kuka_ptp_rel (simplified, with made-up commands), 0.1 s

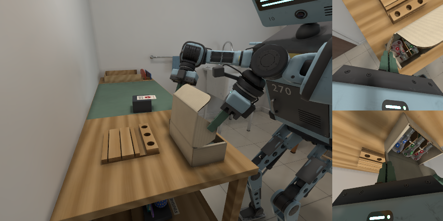R joints 122 43 -85 104 79 -68 20, 592 -136 159, 41 31 -86, -68 73 -6, 2. L joints 120 43 -83 105 -102 68 21, 588 134 158, 41 -31 -86, -68 -74 -5, 2. Torso joints 366. Base. Camera 835 487 375, -27 -89 -38, -96 29 0

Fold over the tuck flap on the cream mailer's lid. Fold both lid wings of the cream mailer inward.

R: PTP_REL {A1 -0.01, A2 -0.46, A3 -0.38, A4 1.95, A5 -3.61, A6 -1.08, A7 6.91}
R: GRIP(2.9)
L: PTP_REL {A1 -0.12, A2 -0.34, A3 -0.32, A4 1.85, A5 -3.34, A6 0.88, A7 6.37}
L: GRIP(2.9)
